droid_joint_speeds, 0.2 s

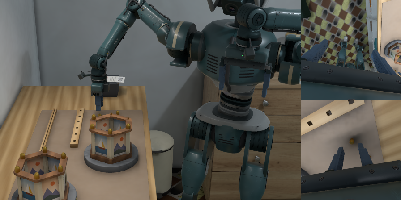R joints 61 131 -109 114 -87 45 -127, 75 -575 69, 1 0 -100, -96 -26 -1, 36. L joints 132 21 -112 73 -51 97 -133, 486 113 439, 0 0 -100, 0 -100 0, 110. Torso joints 476. Base. Camera 1663 298 934, -84 -33 -42, -38 93 2

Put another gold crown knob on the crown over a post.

[0.02, -0.13, -0.19, -0.11, -0.05, -0.18, 0.02, 0.68, 0.00, 0.00, 0.00, 0.01, 0.00, 0.00, 0.00, 0.00, 0.000, 0.000, 0.000, 0.00]
